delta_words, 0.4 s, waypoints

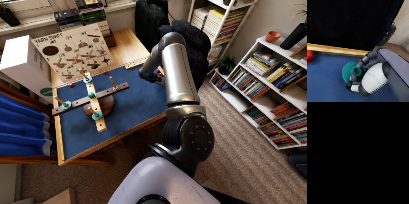R 55 624 531, 6 93 37, 99 0 -16, 9, tips 15 23 91, 15 53 92, 5 37 57, -8 35 50. Base. Head -52 59. Camera 668, 0 86 51, 100 0 0

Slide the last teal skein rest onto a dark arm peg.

R left 115 up 89 near 41 ccw 30 close 4t500502499i501496499m500500500r500500500 B500500500 E500500
